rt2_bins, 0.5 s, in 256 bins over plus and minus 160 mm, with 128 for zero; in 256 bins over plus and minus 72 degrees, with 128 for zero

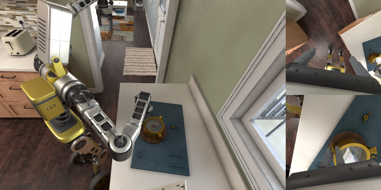R 279 -403 99, 0 0 -100, 99 -13 0, 14. L 486 155 465, 0 0 -100, 0 -100 0, 110. Base. Camera -151 -737 846, 56 45 -69, 67 -74 6

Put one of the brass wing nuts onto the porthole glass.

0 127 128 128 128 128 29 239 128 128 128 128 128 128 0 128 128 128
